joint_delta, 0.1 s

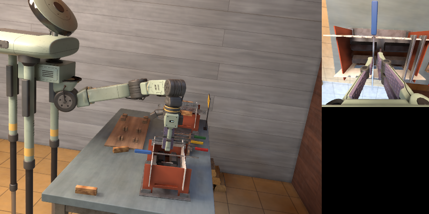R joints -12 104 81 73 79 103 110, 762 -260 164, 0 0 -100, -12 99 0, 11. Torso joints 612. Base. Camera 815 -1494 659, -8 96 -26, 99 11 11

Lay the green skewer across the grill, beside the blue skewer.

R453519488512481514407512 B500500500
